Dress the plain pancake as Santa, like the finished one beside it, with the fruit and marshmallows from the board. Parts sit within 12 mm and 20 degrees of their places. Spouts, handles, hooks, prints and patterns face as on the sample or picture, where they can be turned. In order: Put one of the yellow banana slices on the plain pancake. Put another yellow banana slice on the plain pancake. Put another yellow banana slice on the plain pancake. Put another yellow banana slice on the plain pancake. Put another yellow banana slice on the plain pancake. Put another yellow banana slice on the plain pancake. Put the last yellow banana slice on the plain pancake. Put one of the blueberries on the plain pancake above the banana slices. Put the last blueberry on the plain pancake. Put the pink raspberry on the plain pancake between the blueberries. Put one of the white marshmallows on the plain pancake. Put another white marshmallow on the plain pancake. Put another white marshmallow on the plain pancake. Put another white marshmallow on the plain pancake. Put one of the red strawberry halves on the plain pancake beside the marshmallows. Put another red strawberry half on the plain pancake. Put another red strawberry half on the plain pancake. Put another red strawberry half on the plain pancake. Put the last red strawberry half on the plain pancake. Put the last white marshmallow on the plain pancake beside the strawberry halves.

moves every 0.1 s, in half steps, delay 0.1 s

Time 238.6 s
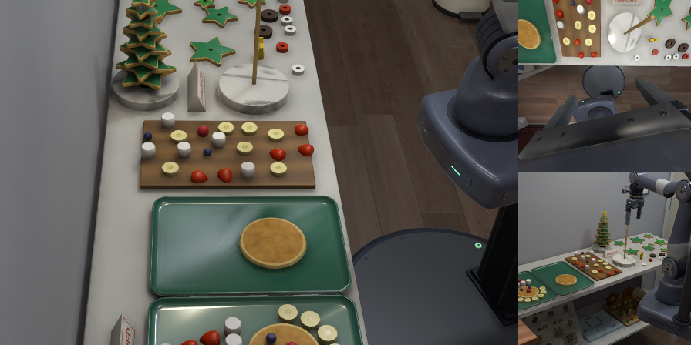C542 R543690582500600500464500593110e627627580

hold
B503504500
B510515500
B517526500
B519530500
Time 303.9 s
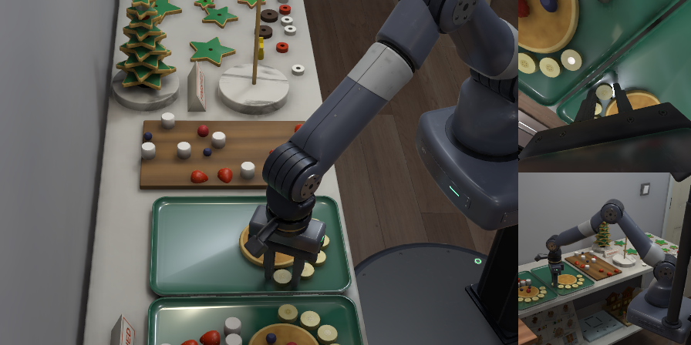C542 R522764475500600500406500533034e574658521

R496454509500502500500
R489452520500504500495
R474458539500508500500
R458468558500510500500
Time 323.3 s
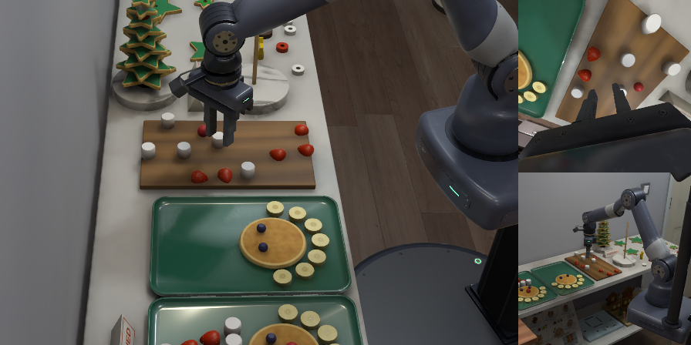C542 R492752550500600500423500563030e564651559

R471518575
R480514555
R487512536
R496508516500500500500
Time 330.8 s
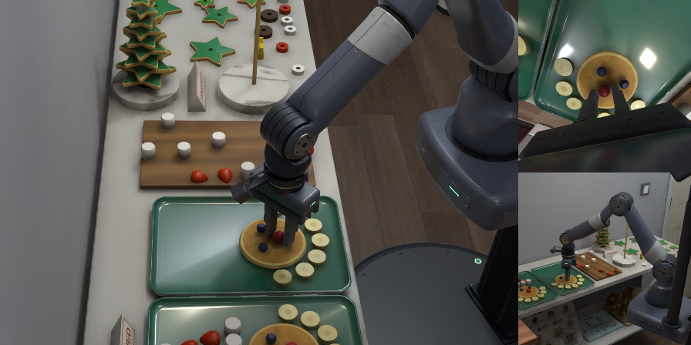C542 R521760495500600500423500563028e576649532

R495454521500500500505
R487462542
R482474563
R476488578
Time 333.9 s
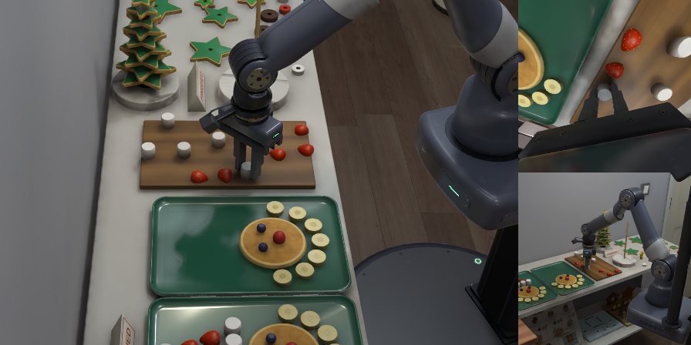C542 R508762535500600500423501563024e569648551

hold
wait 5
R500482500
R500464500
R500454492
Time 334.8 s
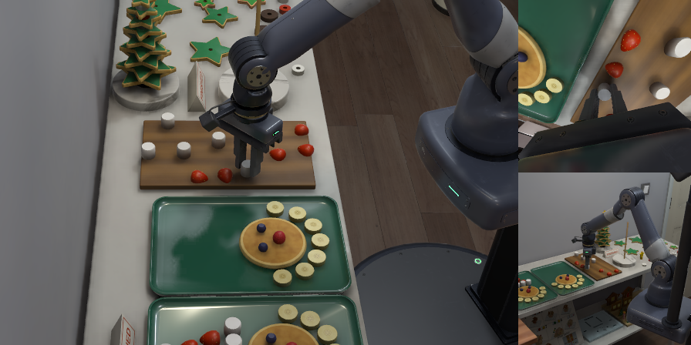C542 R508759535500600500423501563023e570647552

R499454481
R496464460
R491476438
R490488419
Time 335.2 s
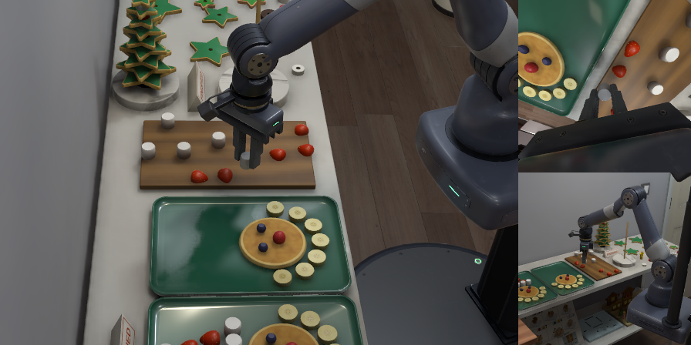C542 R507751526500600500423500563023e573646549

R488496408
R489500406
R487500404
R489510406
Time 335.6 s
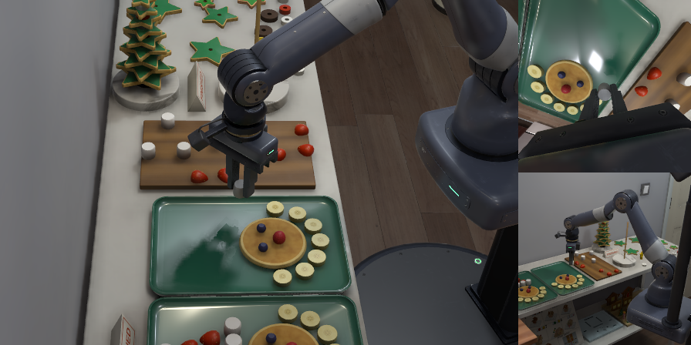C542 R504750505500600500423500563023e569651539

R489520406
R489520415
R490516427500500502500
R495514447
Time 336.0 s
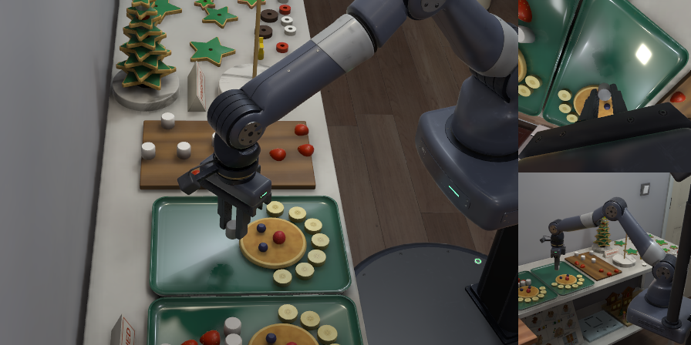C542 R501755486500600500423500563023e565661528

R498512467
R499506487
hold
R500498502
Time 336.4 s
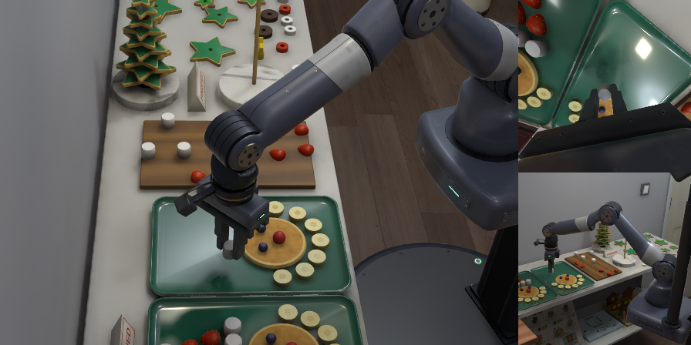C542 R501757482500600500423500563023e564664525

hold
R501500502
R501510502
R501520502
R501526502
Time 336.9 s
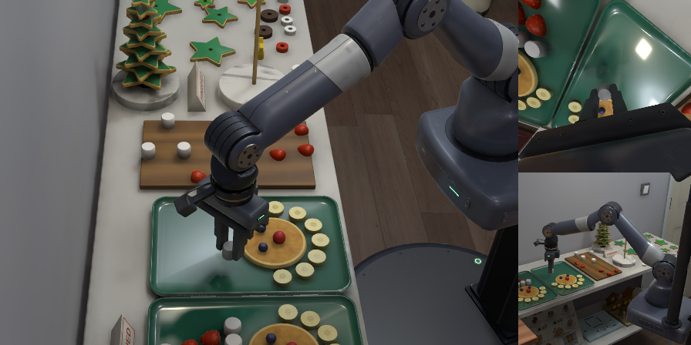C542 R501758481500600500423500563023e564665525

R501524502
R501516502
R503508503500500500510
R501504502
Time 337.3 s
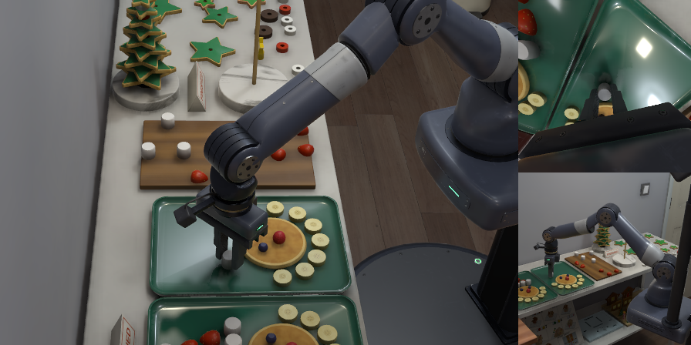C542 R501763482500600500423500563023e563666524

hold
hold
hold
hold
R501480502
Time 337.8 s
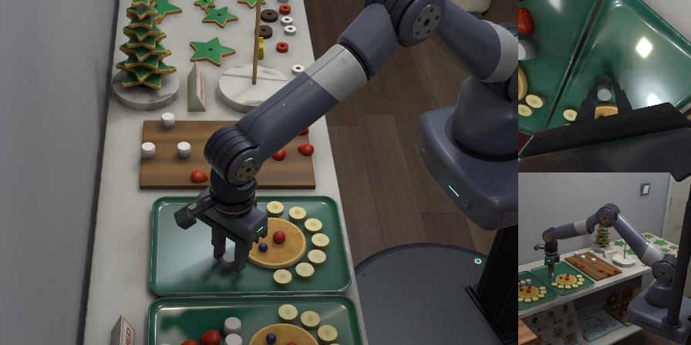C542 R501764482500600500423500563033e563667524

R501462504
R499452510500498500500
R495454521500496500505
R484464546500496500500
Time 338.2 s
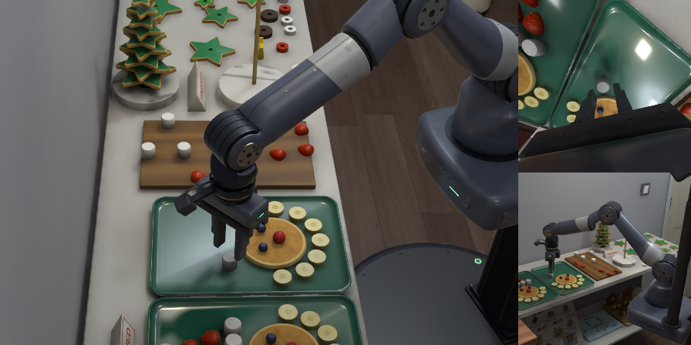C542 R500755484500600500422500562038e564663526

R476474568500494500500
R472486586500492500500
R469494595500492500500
R468500599500492500500
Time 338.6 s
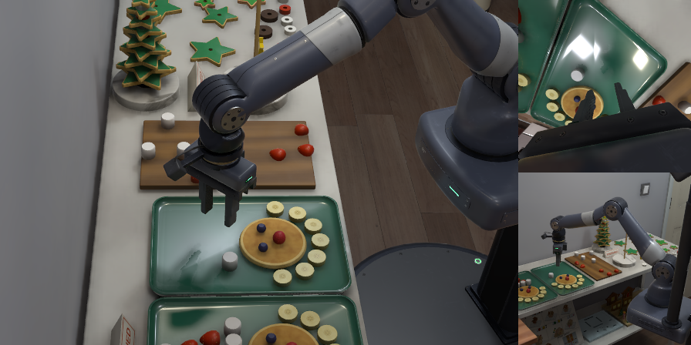C542 R494752501500600500419500558038e563659535

R467498599500494500500
R466498601500494500500
R468498599500492500500
R468498599500492500500
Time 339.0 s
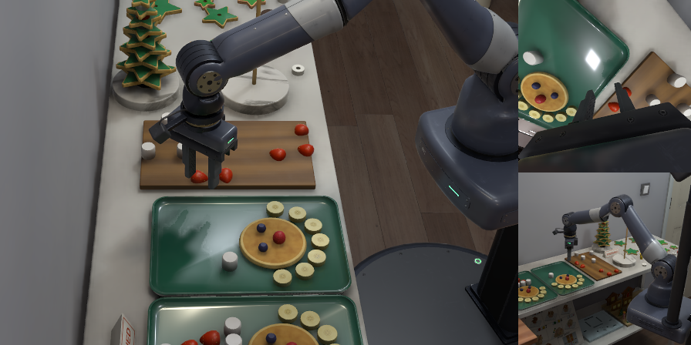C542 R486752523500600499415500553038e559658546

R466498601500492500500
R467500599500494500500
R467500597502494500500
R468500599502492500500
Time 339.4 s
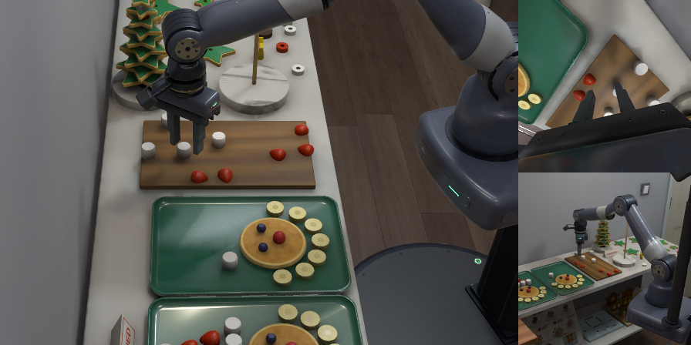C542 R478752544500600500413501549038e555661556

R468500599500492502500
R471506590500494502500
R476514578500494500500
R482516555500494500500
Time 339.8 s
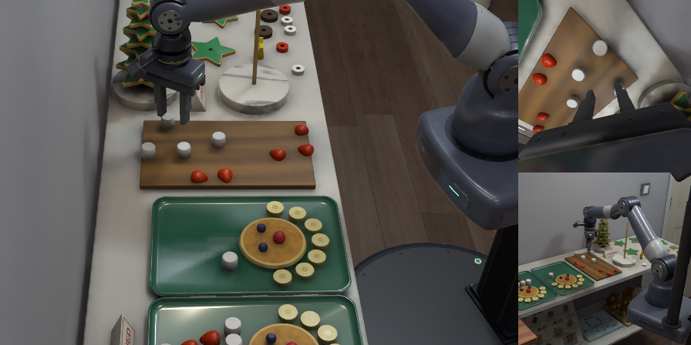C542 R472753564500600499410501544038e550666565

R489512536502494500500
R496506517
hold
hold
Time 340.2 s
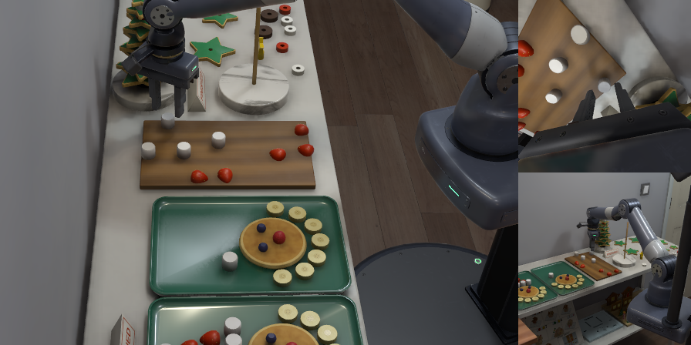C542 R470755569500600500409500541038e548668568

hold
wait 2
R502508499
R502518499
R502520499
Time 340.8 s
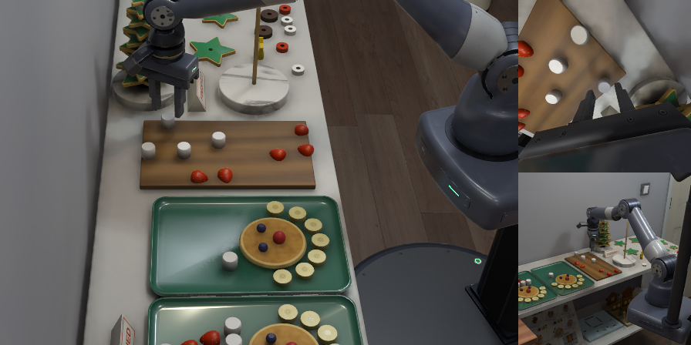C542 R470757569500600500409500541038e548669567

R502518500
R502514500
R502508500
R502502500
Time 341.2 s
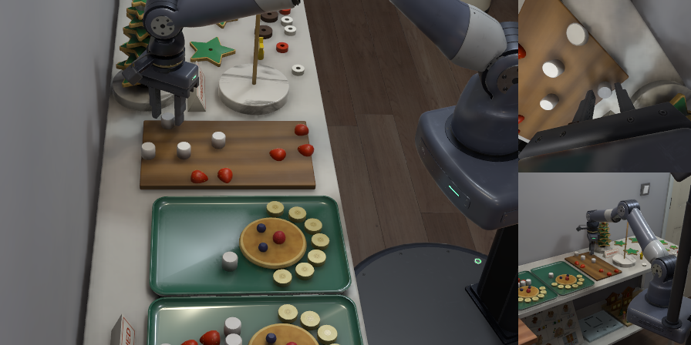C542 R470761569500600500409500541038e547670567

R502500500
R502500500500500500485
R502498500
hold
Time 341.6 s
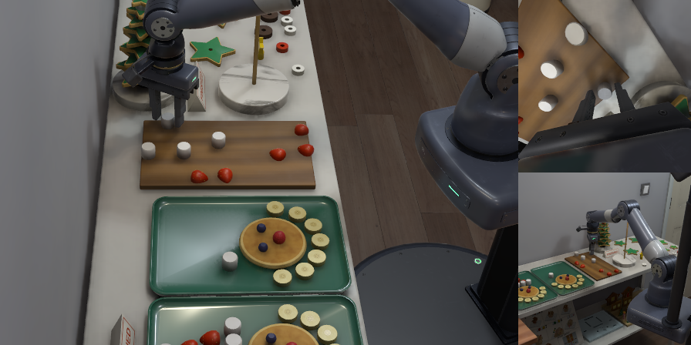C542 R470761569500600500409500541033e547670567

hold
hold
hold
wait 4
R502480500
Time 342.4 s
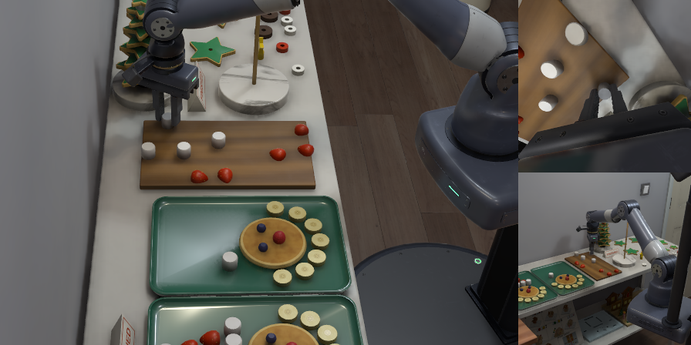C542 R470761569500600500409500541023e547670567

R502462499
R504454493
R509456482
R516462461
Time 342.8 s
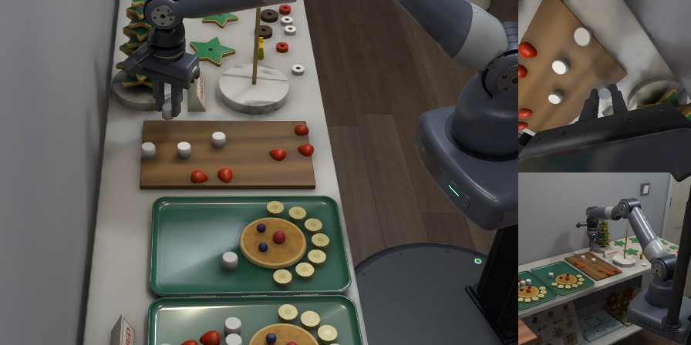C542 R470752567500600500409500541023e550666566

R526474440
R530486423
R534494416
R536498414
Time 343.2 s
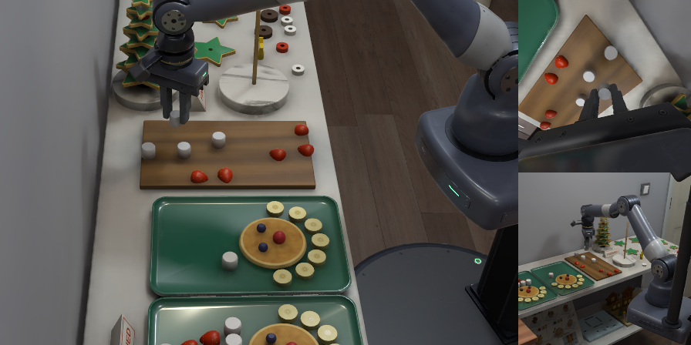C542 R476749551500600500409500541023e554661559

R537498410
R537498412
R535498412
R535498412
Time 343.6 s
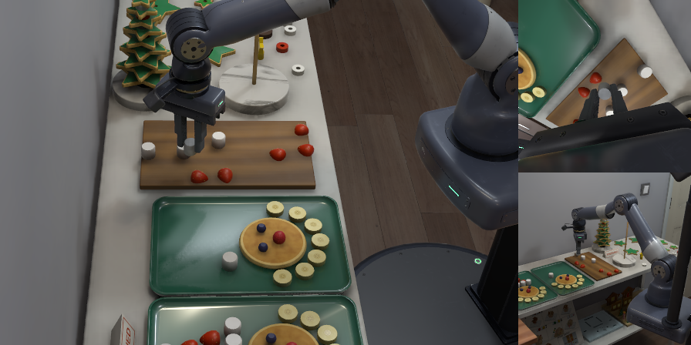C542 R484749531500600500409500541023e559657550

R537498410
R537498412
R535500412
R535510412
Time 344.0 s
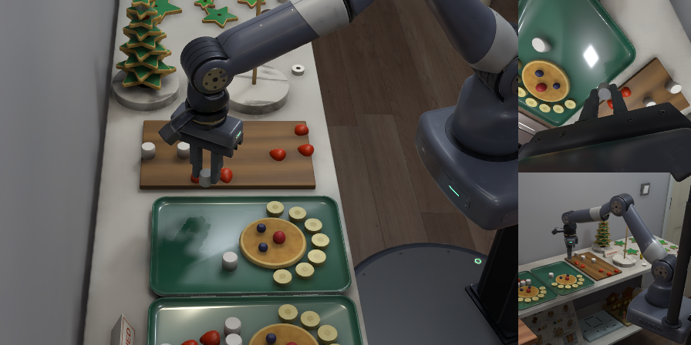C542 R492749511500600500409500542023e563657541

R537520412
R533522420
R528518431
R521514452
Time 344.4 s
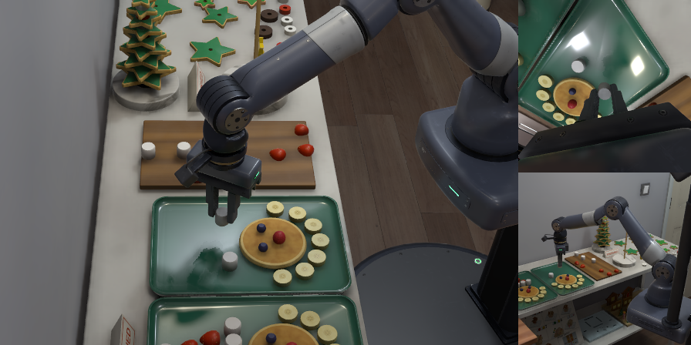C542 R499754493500600500409500542023e564660531

R514510470
R507506487
hold
R501498502
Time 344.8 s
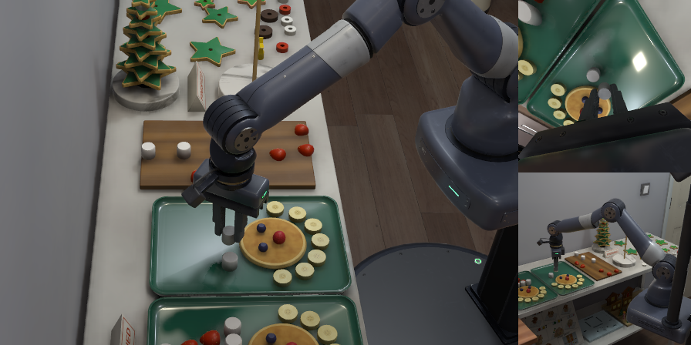C542 R500755489500600500409500541023e565661529

hold
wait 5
R503510505
R503522505
R501528504
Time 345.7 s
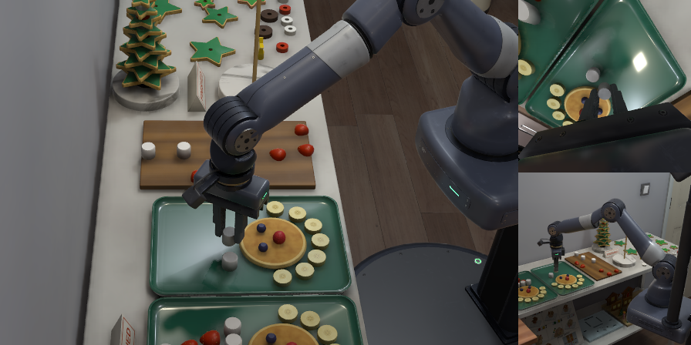C542 R500758490500600500409500541023e564661529

R501524502
R501518502
R502510500500500502507
hold
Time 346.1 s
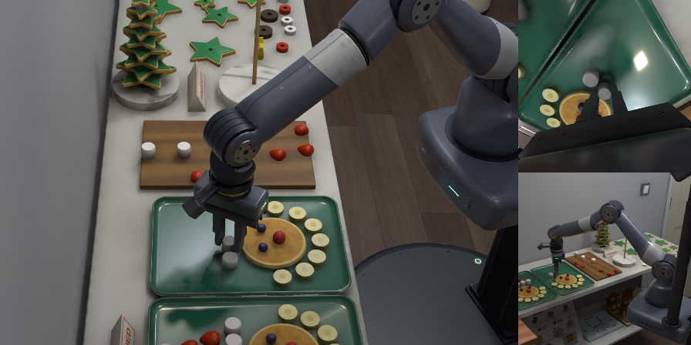C542 R500763490500600500409500541024e563663528

hold
R501498502
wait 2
R501480502
R501462504
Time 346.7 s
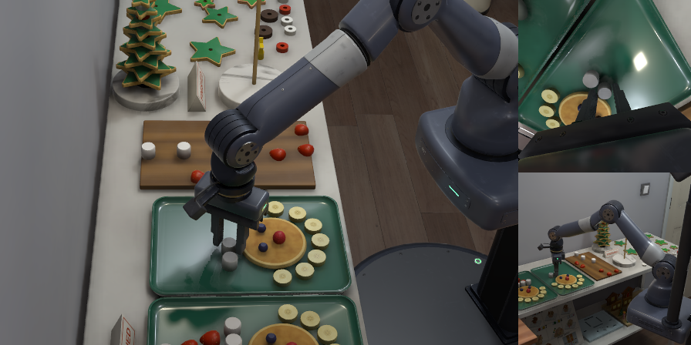C542 R500761490500600500409500541030e563662528

R498454510
R493454519500500500508
R486462540
R480474561
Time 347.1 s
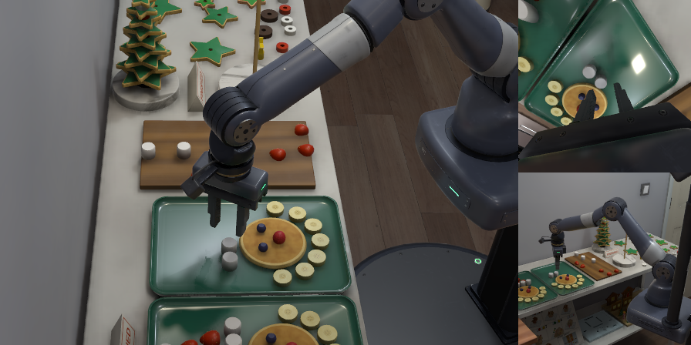C542 R499752494499600500409500541038e565658532

R474486576
R472496584
R469500589
R469498589
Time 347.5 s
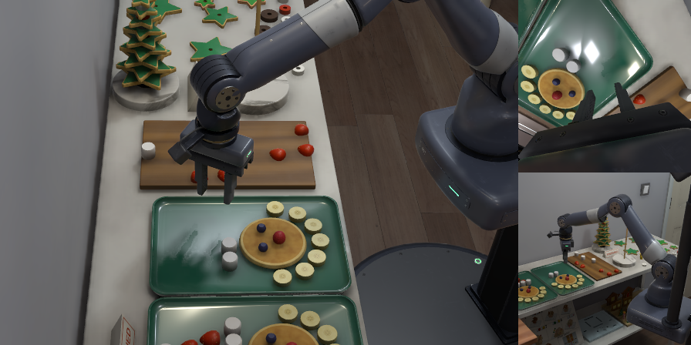C542 R492751512500600500409500541038e563657541

R469498589500500500500
R469500587
R469502587
R469506587
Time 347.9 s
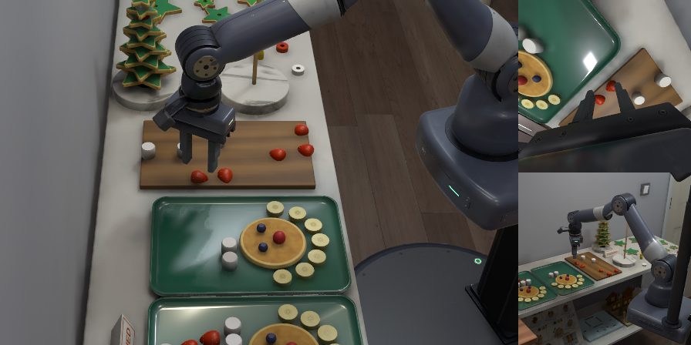C542 R485751531500600499409500541038e559657550

R473512580
R476516568
R483514549
R492512533
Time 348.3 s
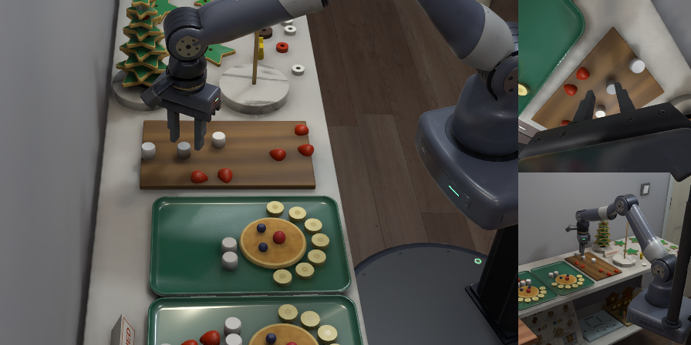C542 R479754546500600500409500541038e555660556

R496506516
hold
R502498500
hold
hold
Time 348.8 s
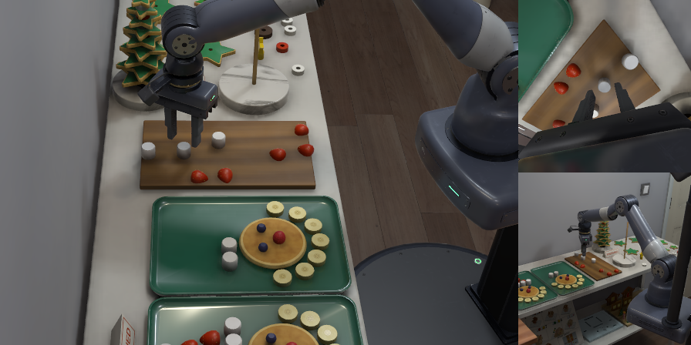C542 R479755548500600500409500541038e554661557

hold
hold
R502498499
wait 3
R501508502
R501518502
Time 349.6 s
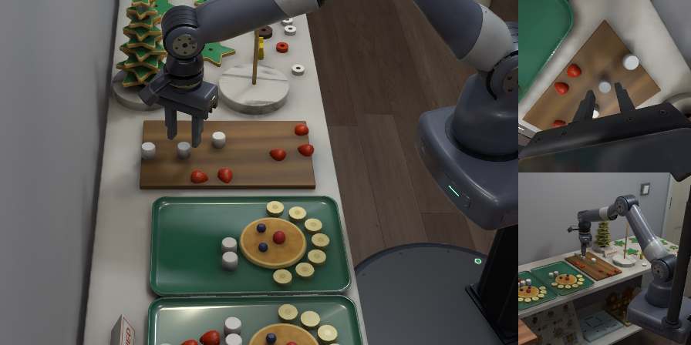C542 R479755548500600500409500541038e554661557

R502522500
R502520500
R502514500
R502508500
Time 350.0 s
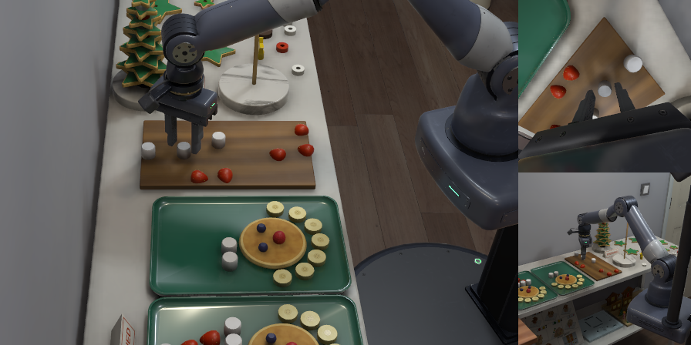C542 R479760548500600500409500541038e553663557

hold
R502500500
R502498500500500500485
hold
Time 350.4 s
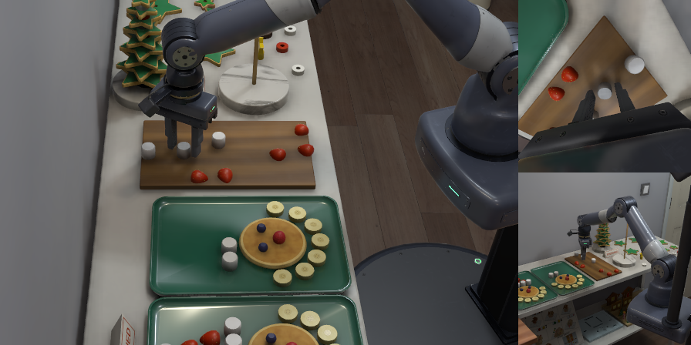C542 R479761548500600500409500541038e552663557

hold
hold
hold
hold
hold
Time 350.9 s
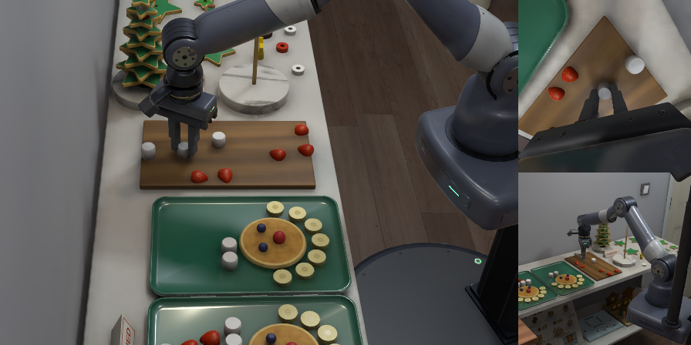C542 R479761547500600500409500541024e552663557

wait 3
R502482500
R502464500
R502472500
R502490500
hold
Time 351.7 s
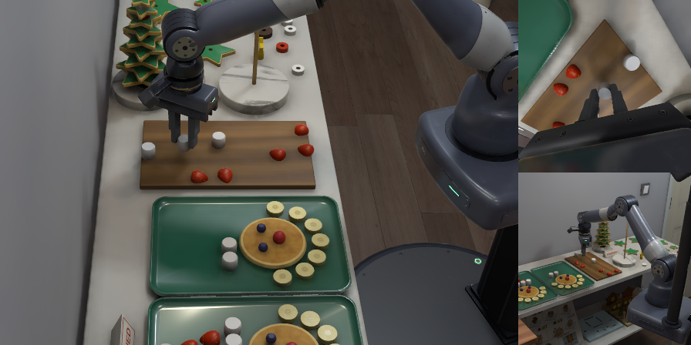C542 R479756547500600500409500541024e554662557

hold
R502482500
R502464500
R506452493
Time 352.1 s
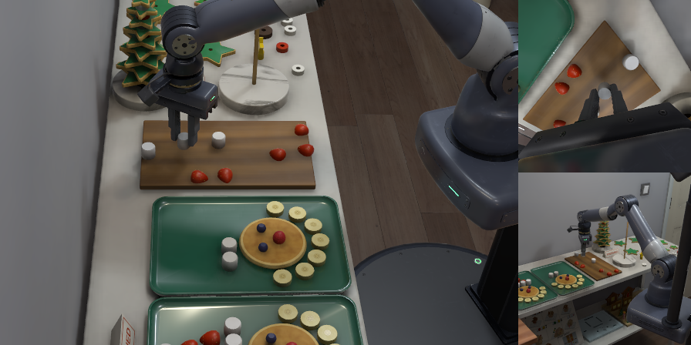C542 R479753547500600500409500541024e555660557

R511454482
R518464461
R527476441
R534486424
